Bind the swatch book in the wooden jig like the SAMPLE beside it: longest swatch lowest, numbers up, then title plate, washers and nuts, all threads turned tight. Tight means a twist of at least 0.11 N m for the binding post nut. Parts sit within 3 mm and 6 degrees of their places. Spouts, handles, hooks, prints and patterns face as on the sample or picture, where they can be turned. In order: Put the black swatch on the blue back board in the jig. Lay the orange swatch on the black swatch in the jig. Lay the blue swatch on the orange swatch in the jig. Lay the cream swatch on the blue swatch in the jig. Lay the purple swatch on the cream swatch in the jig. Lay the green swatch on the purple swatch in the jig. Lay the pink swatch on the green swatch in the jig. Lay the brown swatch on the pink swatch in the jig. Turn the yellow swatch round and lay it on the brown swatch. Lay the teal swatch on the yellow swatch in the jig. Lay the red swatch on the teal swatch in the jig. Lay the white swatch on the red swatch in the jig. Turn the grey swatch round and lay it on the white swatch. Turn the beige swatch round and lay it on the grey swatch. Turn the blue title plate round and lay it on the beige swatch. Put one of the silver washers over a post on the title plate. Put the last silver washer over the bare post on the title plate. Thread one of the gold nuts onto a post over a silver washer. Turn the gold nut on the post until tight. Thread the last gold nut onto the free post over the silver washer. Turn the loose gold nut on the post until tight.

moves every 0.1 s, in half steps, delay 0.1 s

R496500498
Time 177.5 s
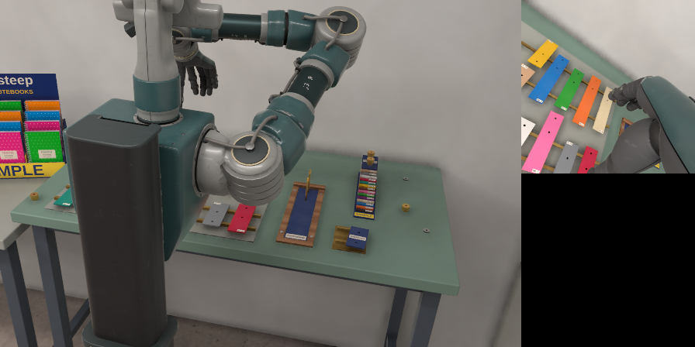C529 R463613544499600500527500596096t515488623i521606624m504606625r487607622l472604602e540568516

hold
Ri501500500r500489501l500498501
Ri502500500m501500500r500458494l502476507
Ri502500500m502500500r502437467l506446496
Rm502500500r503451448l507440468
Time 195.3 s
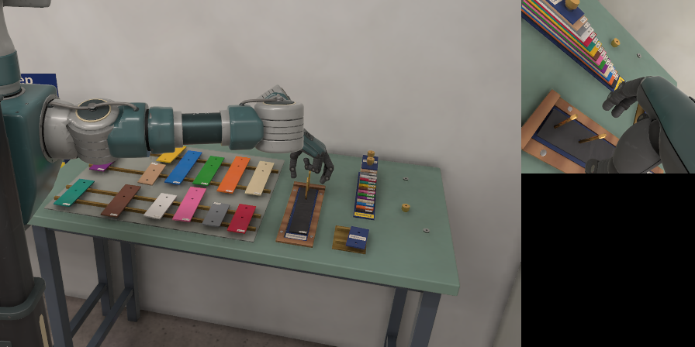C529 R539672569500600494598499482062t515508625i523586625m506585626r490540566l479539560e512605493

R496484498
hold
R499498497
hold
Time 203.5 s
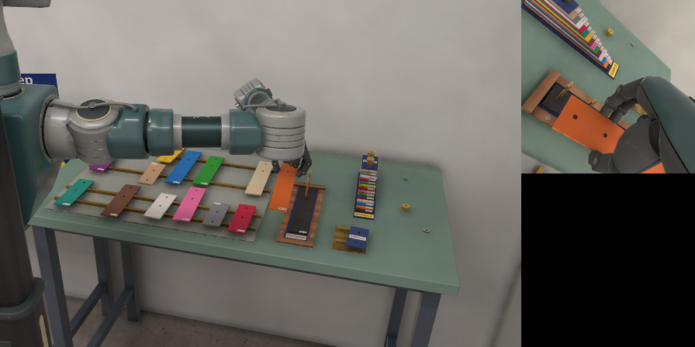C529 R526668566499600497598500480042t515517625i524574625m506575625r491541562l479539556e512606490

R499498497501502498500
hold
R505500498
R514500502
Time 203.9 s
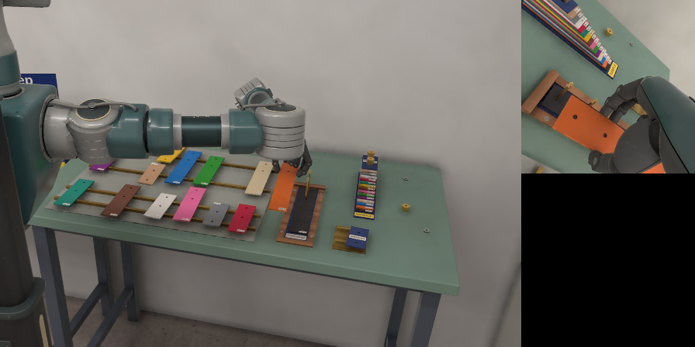C529 R526668566500600498598499479042t515517625i524574625m506575625r491541562l479539556e512606490

R529502504
R541502505
R545504506
R541504507500502500500
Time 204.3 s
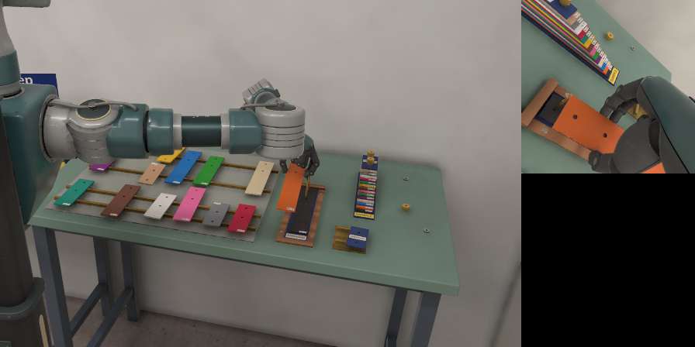C529 R535669568500600497598499479042t515517625i524574625m506575625r491541562l479539556e512606491

R529506504
R514510502
R505512498
R501508498
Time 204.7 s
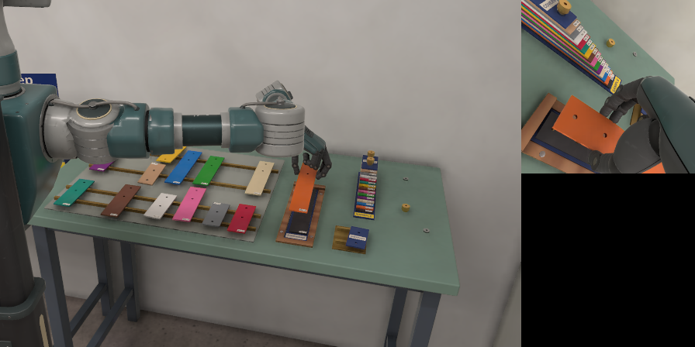C529 R539671569500600497598500478042t515517625i524574625m506575625r491541562l479539556e512606492

R497504497
hold
hold
R498498499
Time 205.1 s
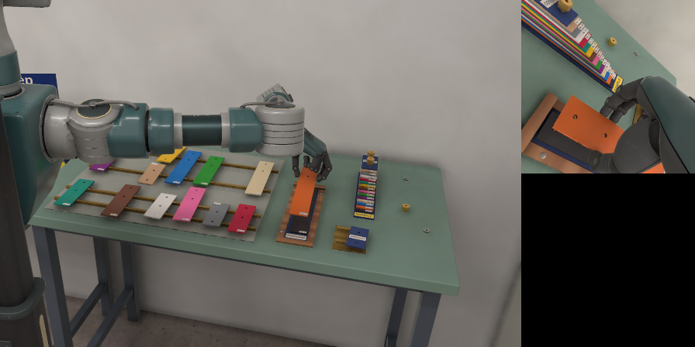C529 R539672568500600497598499478042t515517625i524574625m506575625r491541562l479539556e512606492

hold
hold
R496498498500498500500
R496500498
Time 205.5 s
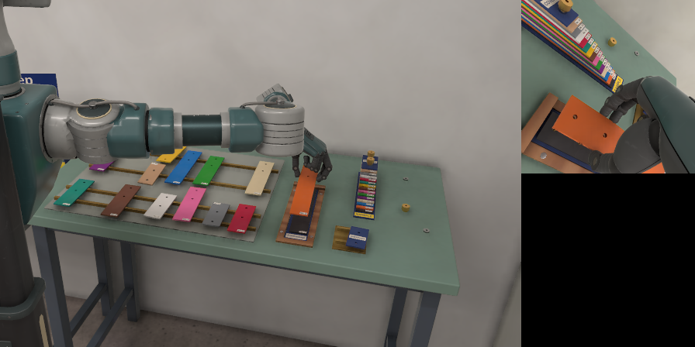C529 R539672569500600497598500479042t515517625i524574625m506575625r491541562l479539556e512606493

R499502497
R499502497
R498502499
hold
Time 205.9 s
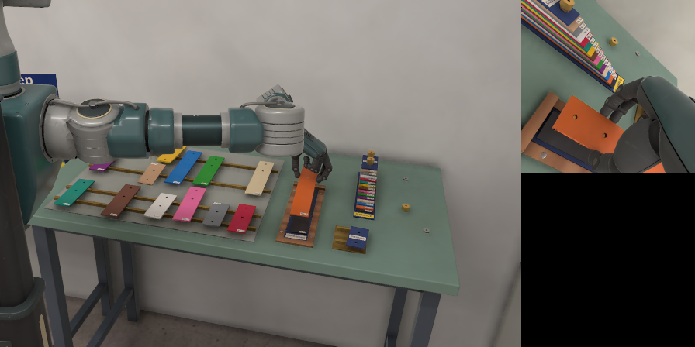C529 R539673569500600497598500479042t515517625i524574625m506575625r491541562l479539556e512606493

R496500498
hold
hold
R499498497
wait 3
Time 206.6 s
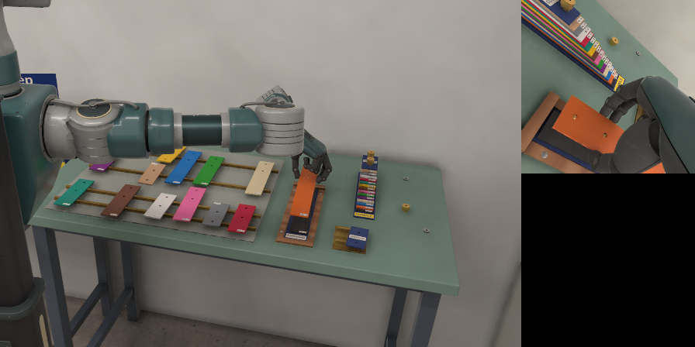C529 R539673569500600497598500479042t515517625i524574625m506575625r491541562l479539556e512606493

R499498497
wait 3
R498500499
R496504498
R496506498
R497504497
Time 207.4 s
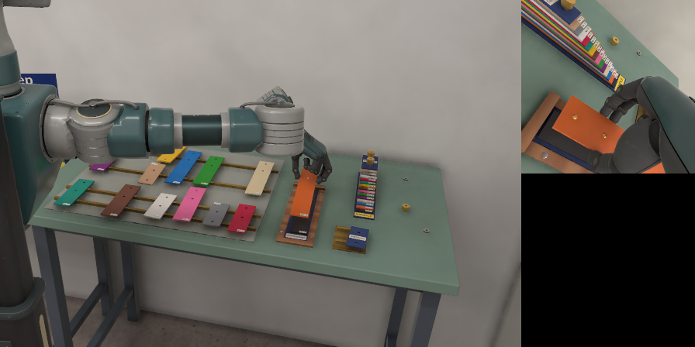C529 R539674569500600497598500479042t515517625i524574625m506575625r491541562l479539556e512606493

R499502497
R499502497
R496502498
R496502498
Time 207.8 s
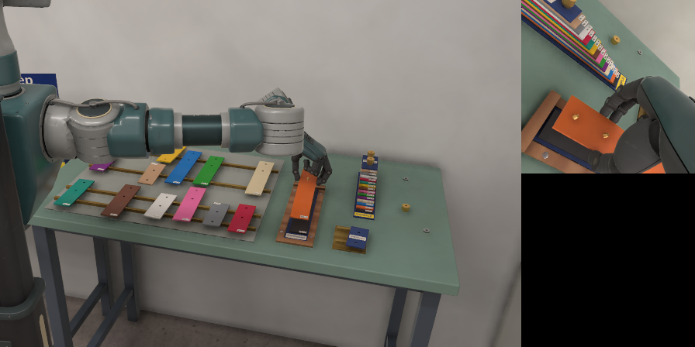C529 R539675569500600497598500479042t515517625i524574625m506575625r491541562l479539556e512606493

R498502499
R499502497
R499506497
R497508497
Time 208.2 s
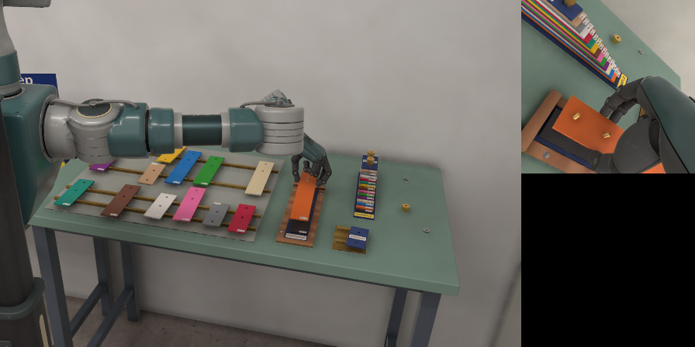C529 R540677568500600497598500479042t515517625i524574625m506575625r491541562l479539556e512607493

R496510498
R498514499
R498516499
R499516497
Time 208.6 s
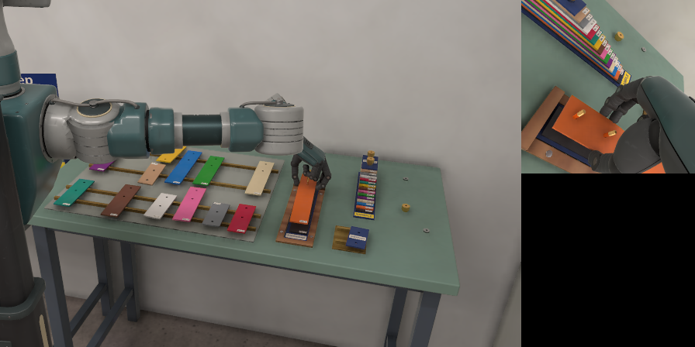C529 R539680569500600497598500479042t515517625i524574625m506575625r491541562l479539556e512607494

R499516497e499496506
R497516497
R496516498
R498516499
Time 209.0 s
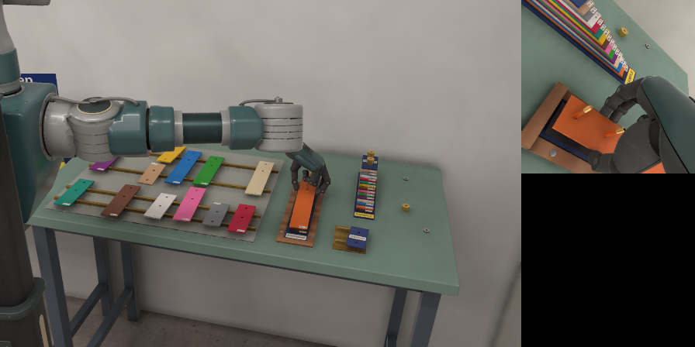C529 R539684568500600497598500479042t515517625i524574625m506575625r491541562l479539556e512606496

R498514499
R498514499
R499512497
R499510497501500498500t500503500i500499500m500498500
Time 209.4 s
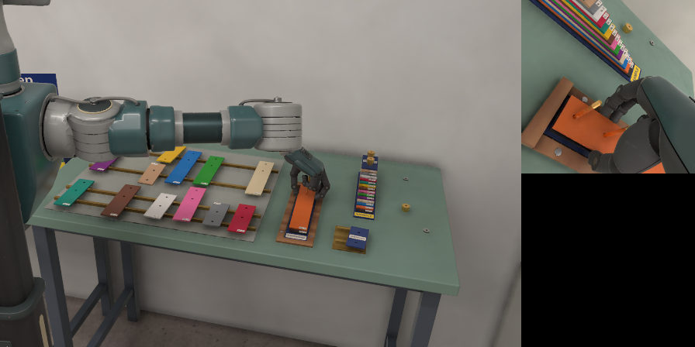C529 R539687569500600497598500479042t515517625i524574625m506575625r491541562l479539556e512607497

Rt500501500m500499500
Rt500499500i500501500m500501500
Rt500499500m500502500
Rt500498500i500502500m500502500
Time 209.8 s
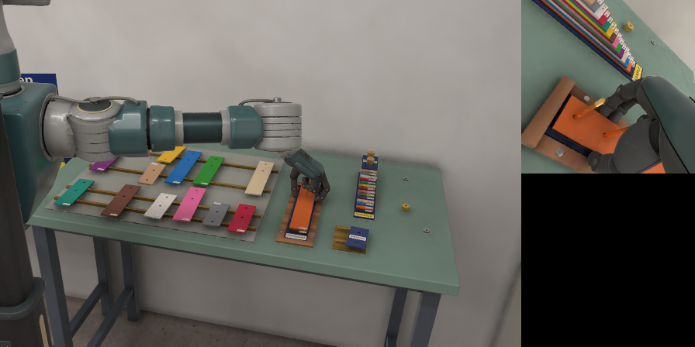C529 R540688569500600497598499479044t515516625i524575625m507576625r491541562l479539556e512607497

Rt500497500i500503500m500503500
Ri500503500m500503500r500500501l500500501
Ri500503500r500500502l500500502
hold
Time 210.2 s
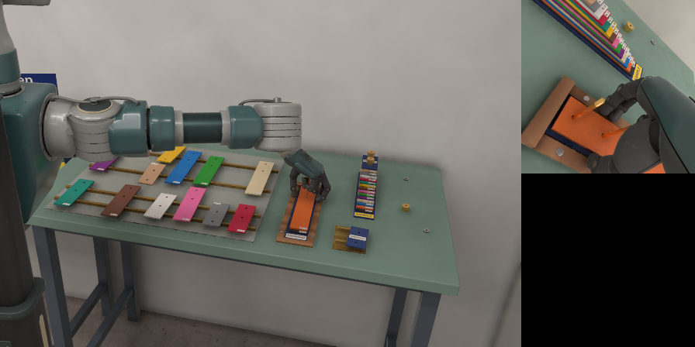C529 R540688569500600497598499479051t514513625i524579625m507579625r491541564l479539558e512607497

Rr499500502l500500502
hold
Rt500501500r500500502
Rr500499501l500500501
R496496498r500499501
R496482498
R497462497
R497440497
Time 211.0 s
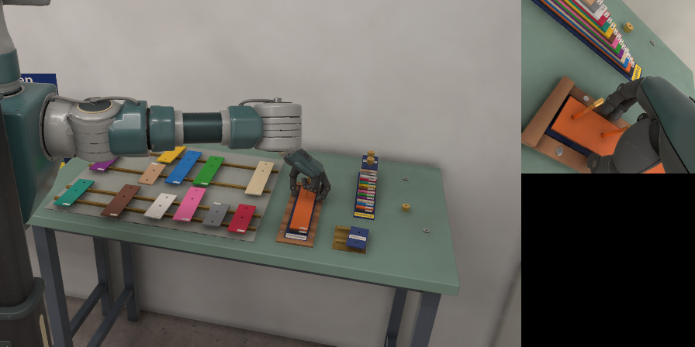C529 R539686569500600497598499479050t515514625i524580625m507579625r490540566l478539559e512607496

R496426498
R494420499
R484426506
R454452521
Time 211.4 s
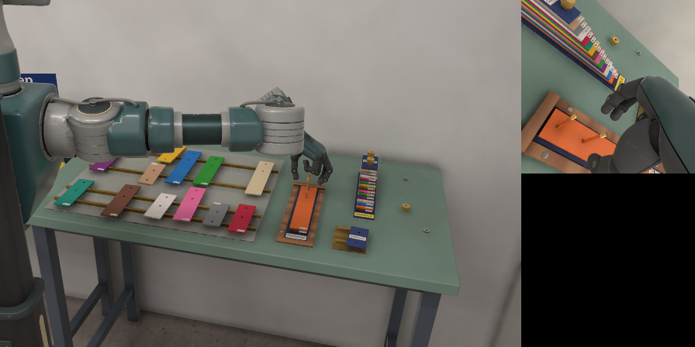C529 R539670569501600498598499479050t515514625i524580625m507579625r490540566l478539559e512606492

R422480538
R407500549
R404508550e484486567
R403512548e481486570
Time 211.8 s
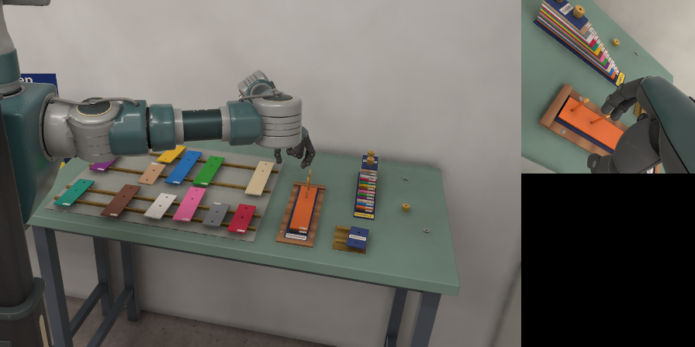C529 R522667578501600498598499479050t515514625i524580625m507579625r490540566l478539559e510603504

R403512548502500501500e477486569
R403514548
R405514548
R405516548
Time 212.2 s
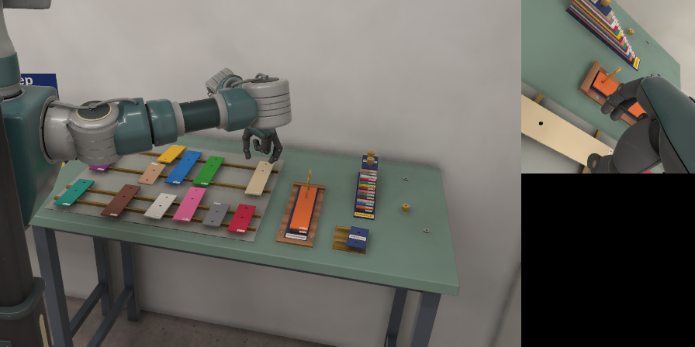C529 R502670588501600498598499479050t515514625i524580625m507579625r490540566l478539559e504601521

R405516548502500501500
R405516548
R403516548
R403516548
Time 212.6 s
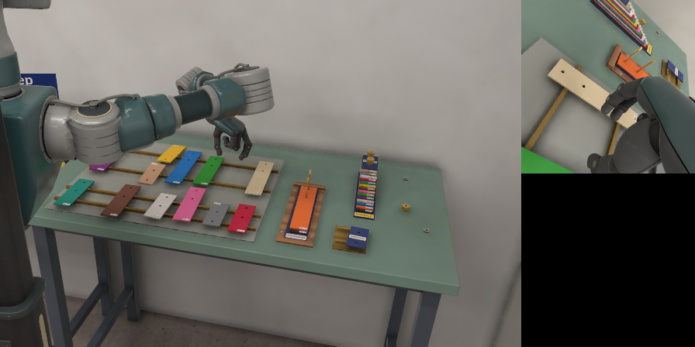C529 R478674600500600499598500479050t515514625i524580625m507579625r490540566l478539559e493602537

R405516548
R410516546
R416514542502500501500
R435510531
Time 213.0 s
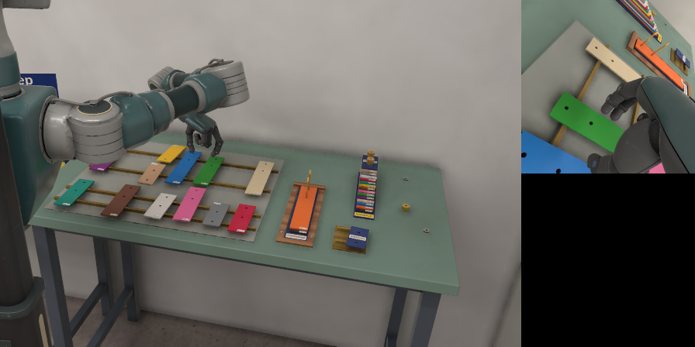C529 R461678610500600499598500479050t515514625i524580625m507579625r490540566l478539559e478605551

R457506519
R479502508
hold
hold
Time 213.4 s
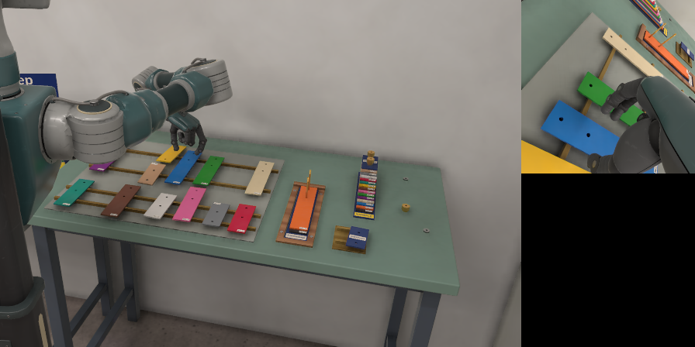C529 R453679614500600499598500479050t515514625i524580625m507579625r490540566l478539559e474606554

hold
R501510498501498498500
R503522499502498496500
R503528499
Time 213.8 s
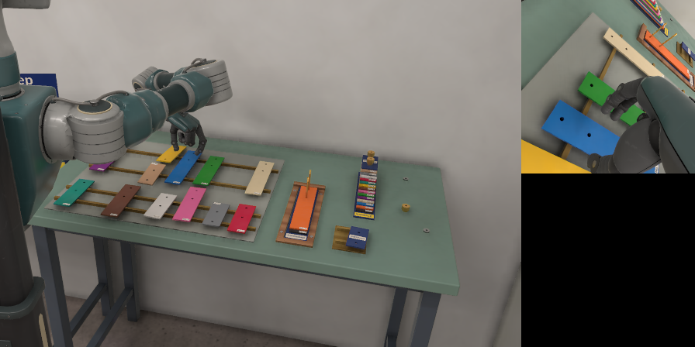C529 R453681614501600500598499480050t515514625i524580625m507579625r490540566l478539559e474607554

R501528498501500498500
R501524498
R499520497
hold
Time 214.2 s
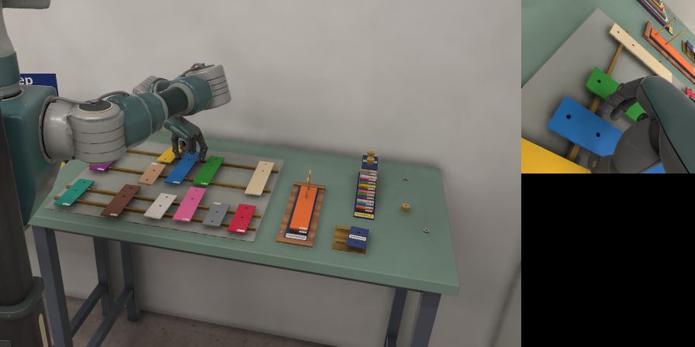C529 R454687614502600500598498480050t515514625i524580625m507579625r490540566l478539559e473610555

R499502497
Rt500503500i500497500m500497500
Rt500505500i500495500m500495500
Rt500505500i500495500m500495500
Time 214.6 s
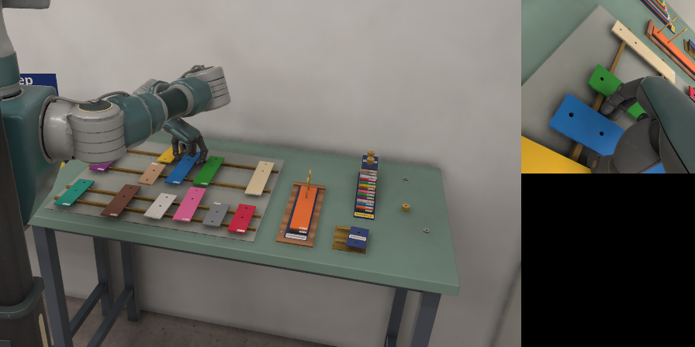C529 R454688614502600500598498480047t515516625i524578625m507578625r490540566l478539559e473610555

Rt500505500i500495500m500495500
Rt500501500i500499500m500499500
Rt501504499m500499499r500500499l501500499
Rr500500498l501500498
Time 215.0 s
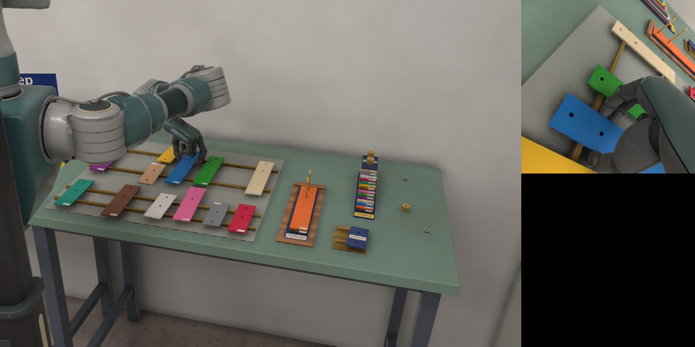C529 R454688614502600500598499480043t515517625i524575625m507575626r490540566l478539559e473610555

Rt500505499i500498499m500497499r500500497
Ri500497500l500500498
hold
hold
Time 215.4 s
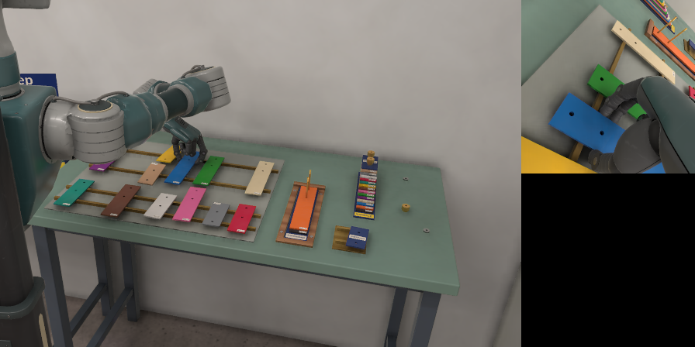C529 R454688614502600500598499480042t515518624i524575625m507575625r490540563l479539557e473610555

Rr500501499
hold
hold
R496500498
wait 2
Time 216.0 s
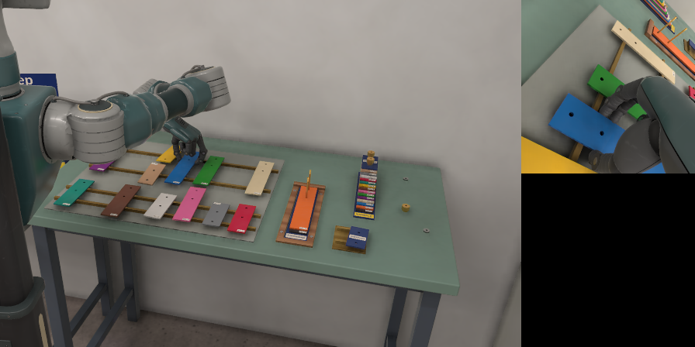C529 R454688614502600500598498480042t515518624i524575626m507575625r490541562l479539557e473610555

hold
R499482497
R500464496
R512442488
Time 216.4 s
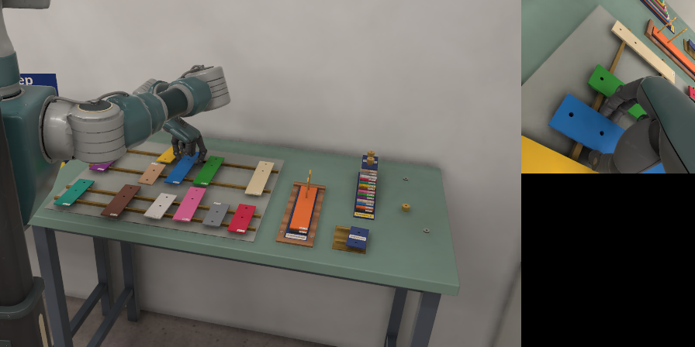C529 R454686614502600500598498480042t515518624i524575626m507575625r490541562l479539557e473609555

R526430476
R552442461
R572464448
R582480442e566480437
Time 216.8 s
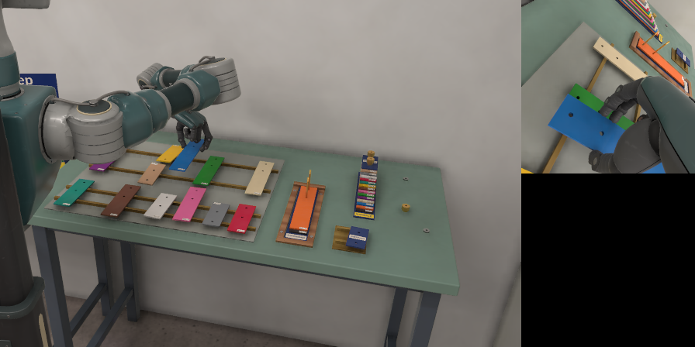C529 R462674608502600500598498480042t515518624i524575626m507575625r490541562l479539557e485602546

R583486440
R583488440
R583488440498498499500
R583486440
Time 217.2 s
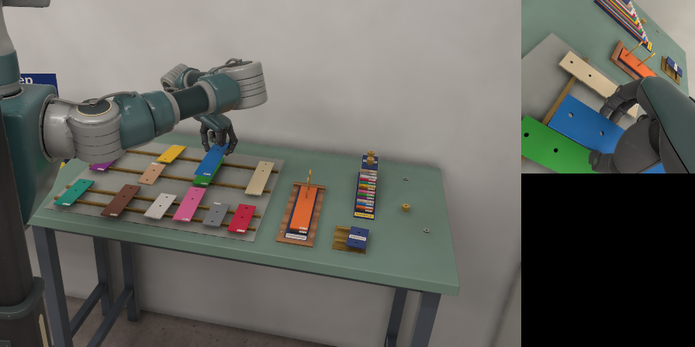C529 R481671595501600500598499480042t515518624i524575626m507575625r490541562l479539557e499600529

R583486440
R583488440
R584488441
R584490441
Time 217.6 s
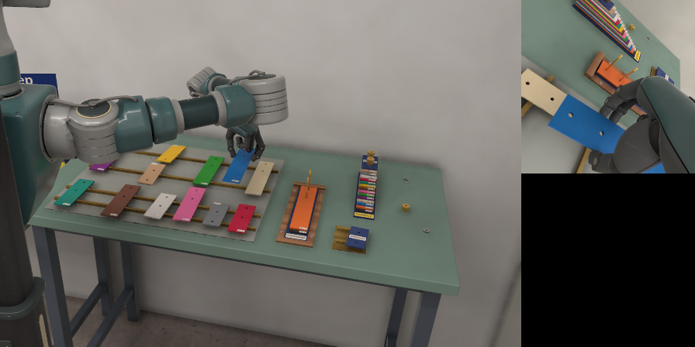C529 R500668583502600500598498481042t515518624i524575626m507575625r490541562l479539557e508602511

R583492440500500500500
R577498442
R570506448
R554508460500500500500
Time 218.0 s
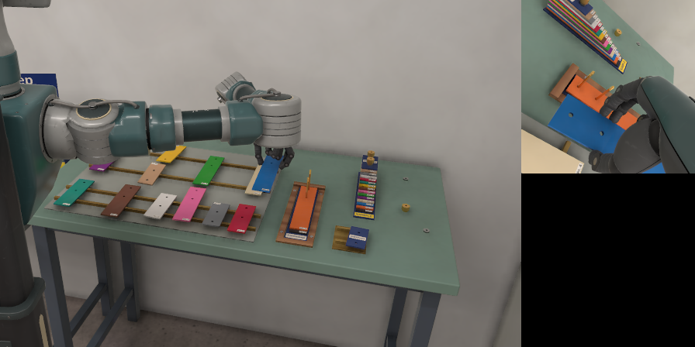C529 R519667570501600500598499481042t515518624i524575626m507575625r490541562l479539557e512606493

R535506474
R516502487
hold
hold
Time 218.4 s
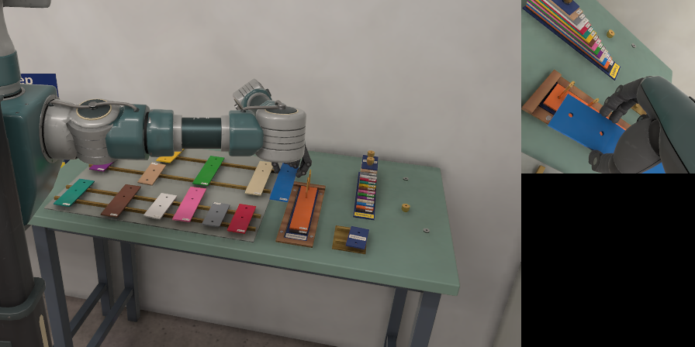C529 R526668566501600500598499481042t515518624i524575626m507575625r490541562l479539557e513607489

hold
R510498498501500498500
R522500499503500499500
R537502501504500500500
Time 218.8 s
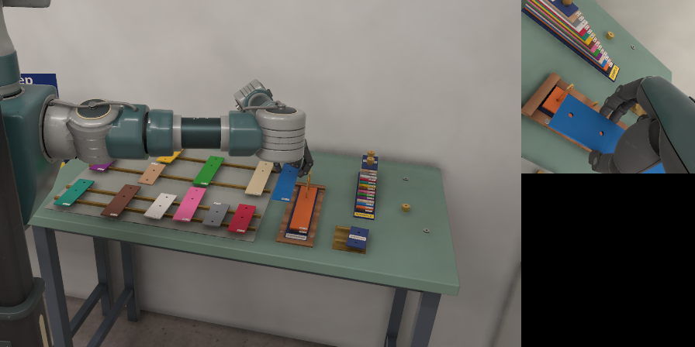C529 R528668566502600500598499481042t515518624i524575626m507575625r490541562l479539557e513607488

R545502502505500498500
R542502503505500498500
R534504502503502497500
R522508501
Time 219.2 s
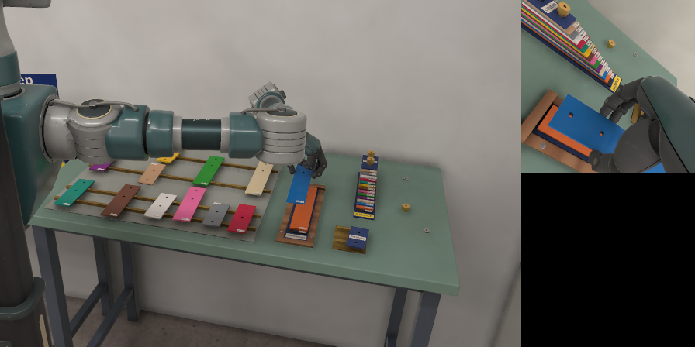C529 R538669567503600503598498480042t515518624i524575626m507575625r490541562l479539557e513607487

R509512499503500499500
R501510498
R497506497
hold
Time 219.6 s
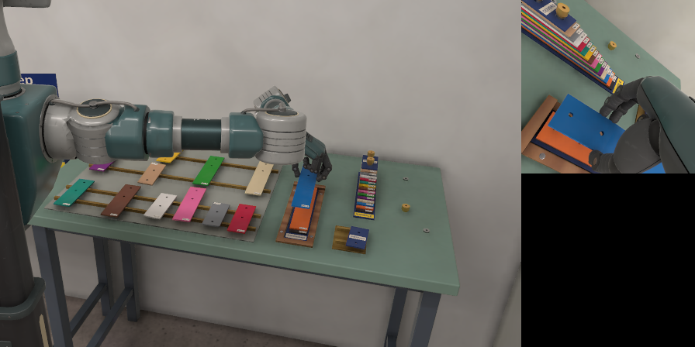C529 R539672567503600504598498480042t515518624i524575626m507575625r490541562l479539557e513608487

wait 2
R498498499
hold
R498500499
R498502499
R496504498
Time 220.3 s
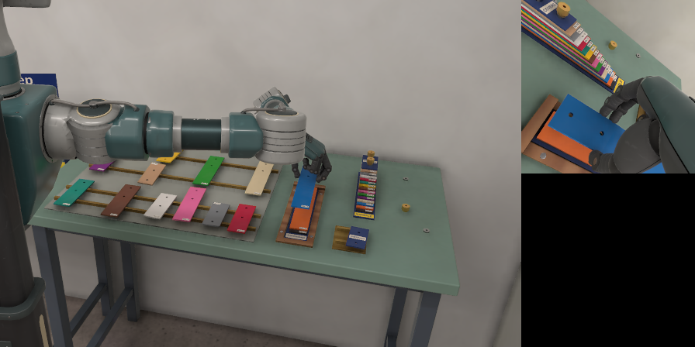C529 R539672568503600504598498480042t515518624i524575626m507575625r490541562l479539557e513608488

hold
R499500497
hold
hold
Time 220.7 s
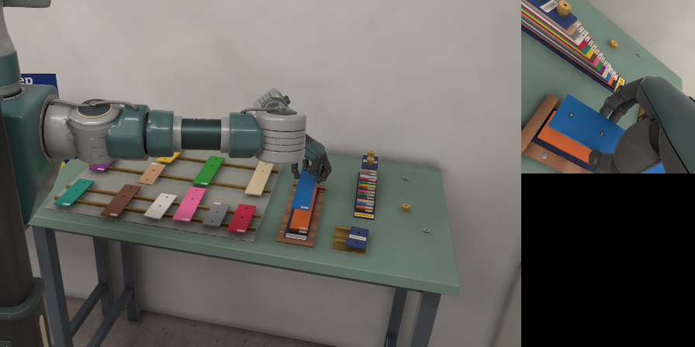C529 R539673567503600504598498480042t515518624i524575626m507575625r490541562l479539557e513608488

hold
R496502498
R496506498
R497506497
R499504497
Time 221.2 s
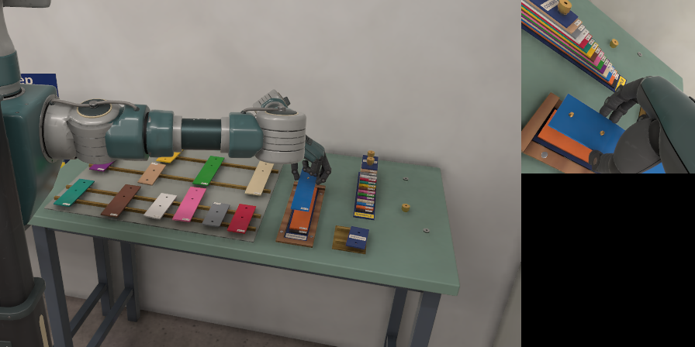C529 R539674567503600504598498480042t515518624i524575626m507575625r490541562l479539557e513608488

R499504497
hold
R496502498
R496502498
